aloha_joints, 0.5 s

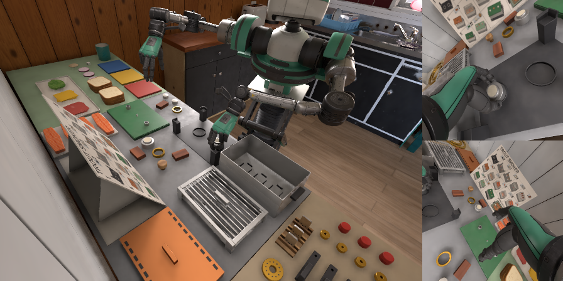R joints 39 92 -15 107 95 -68 3, 481 -402 232, -1 1 -100, 97 26 0, 96, tips 15 -12 123, 23 106 124, 6 106 125, -10 40 68, -22 38 63. L joints 82 18 -90 100 39 -77 77, 496 -74 30, -1 -1 -100, -98 17 1, 44, tips 15 -17 124, 24 -76 126, 6 -76 125, -10 -42 56, -22 -42 51. Torso joints 230. Base. Camera 1133 233 638, -67 -36 -65, -52 85 7
[1.430, 0.306, -1.571, 1.739, 0.674, -1.352, 1.348, 0.46, 0.015, -0.017, 0.124, 0.024, -0.076, 0.126, 0.006, -0.076, 0.125, -0.010, -0.042, 0.056, -0.022, -0.042, 0.051, 0.676, 1.600, -0.260, 1.875, 1.663, -1.182, 0.049, 1.00, 0.015, -0.012, 0.123, 0.023, 0.106, 0.124, 0.006, 0.106, 0.125, -0.010, 0.040, 0.068, -0.022, 0.038, 0.063, 0.230, 0.000, 0.000, 0.000]

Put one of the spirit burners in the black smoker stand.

[1.428, 0.306, -1.572, 1.739, 0.675, -1.352, 1.348, 0.49, 0.015, -0.016, 0.124, 0.024, -0.079, 0.126, 0.006, -0.077, 0.125, -0.010, -0.042, 0.056, -0.022, -0.042, 0.051, 0.676, 1.601, -0.260, 1.875, 1.663, -1.183, 0.049, 0.72, 0.015, 0.006, 0.124, 0.024, 0.086, 0.126, 0.006, 0.088, 0.125, -0.010, 0.040, 0.066, -0.022, 0.039, 0.060, 0.230, 0.000, 0.000, 0.000]
